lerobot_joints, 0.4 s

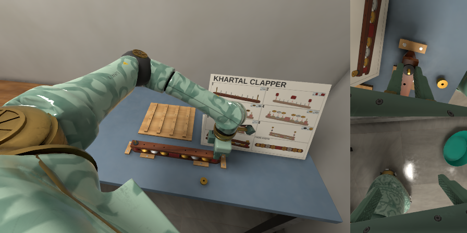R joints 34 -5 116 115 115 120 63, 47 -493 764, -1 0 -100, -72 -69 1, 110. L joints 86 34 -107 99 101 -83 36, 455 157 878, 1 1 -100, -83 -56 -1, 21. Torso joints 364. Base. Head 43 46. Camera 116 55 1402, 51 48 -72, 68 -73 0
{"right_j1.pos": 33.9, "right_j2.pos": -4.8, "right_j3.pos": 116.4, "right_j4.pos": 115.5, "right_j5.pos": 115.4, "right_j6.pos": 120.0, "right_j7.pos": 63.3, "right_grip.pos": 100, "left_j1.pos": 86.3, "left_j2.pos": 34.2, "left_j3.pos": -106.6, "left_j4.pos": 98.9, "left_j5.pos": 101.2, "left_j6.pos": -82.9, "left_j7.pos": 36.0, "left_grip.pos": 19, "t1.pos": 364.2, "forward.pos": 0.0, "left.pos": 0.0, "turn_left.pos": 0.0, "pan.pos": 43.1, "tilt.pos": 45.7}

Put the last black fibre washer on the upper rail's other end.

{"right_j1.pos": 33.9, "right_j2.pos": -4.8, "right_j3.pos": 116.4, "right_j4.pos": 115.5, "right_j5.pos": 115.4, "right_j6.pos": 120.0, "right_j7.pos": 63.3, "right_grip.pos": 100, "left_j1.pos": 86.3, "left_j2.pos": 34.2, "left_j3.pos": -106.6, "left_j4.pos": 99.0, "left_j5.pos": 101.2, "left_j6.pos": -83.0, "left_j7.pos": 36.0, "left_grip.pos": 36, "t1.pos": 364.2, "forward.pos": 0.0, "left.pos": 0.0, "turn_left.pos": 0.0, "pan.pos": 43.0, "tilt.pos": 45.7}
